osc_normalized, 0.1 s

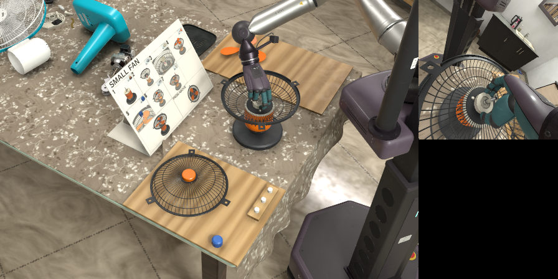R 334 337 158, 1 0 -100, -100 -6 -1, 41, tips 11 17 124, 24 73 125, 6 73 125, -10 43 56, -22 42 51. Base. Camera -839 946 1391, 64 -23 -74, -35 -94 -1

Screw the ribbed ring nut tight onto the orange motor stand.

[0.002, 0.004, 0.005, 0.010, -0.005, -0.194, 0.49, 0.009, 0.000, 0.002, 0.000, 0.000, 0.000, 0.000, 0.000, 0.000, 0.000, 0.000, 0.000, 0.000, 0.000, 0.000, 0.000, 0.000, 0.000]
